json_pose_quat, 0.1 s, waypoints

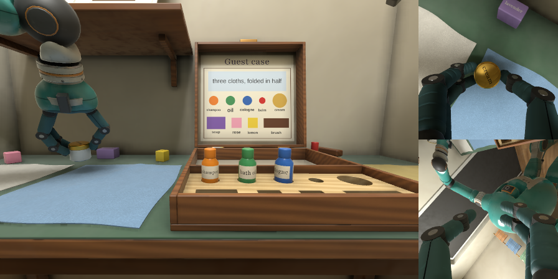R 417 -243 331, -40 81 -44, -48 -59 -65, 36, tips 0 -27 146, 12 26 147, -12 26 147. L 558 287 61, 44 22 -87, 46 -89 0, 31, tips 0 24 145, 12 -24 146, -12 -24 146. Base. Head 0 7. Camera 181 0 119, 99 0 -12, 0 -100 0
{"right": {"position": [0.417, -0.243, 0.331], "rotation": [0.436, -0.838, 0.127, 0.303], "gripper": 0.036, "thumb": [0.000, -0.027, 0.146], "index": [0.012, 0.026, 0.147], "middle": [-0.012, 0.026, 0.147]}, "left": {"position": [0.558, 0.287, 0.061], "rotation": [0.058, -0.940, -0.227, -0.247], "gripper": 0.031, "thumb": [0.000, 0.024, 0.145], "index": [0.012, -0.024, 0.146], "middle": [-0.012, -0.024, 0.146]}, "base": [0.000, 0.000, 0.000], "head": [-0.001, 0.119]}

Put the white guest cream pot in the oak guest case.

{"right": {"position": [0.452, -0.246, 0.296], "rotation": [0.390, -0.838, 0.241, 0.297]}, "left": {"position": [0.529, 0.221, 0.074], "rotation": [0.047, -0.951, -0.182, -0.245], "gripper": 0.017, "thumb": [0.000, 0.012, 0.140], "index": [0.012, -0.013, 0.143], "middle": [-0.012, -0.014, 0.143]}, "head": [-0.015, 0.132]}
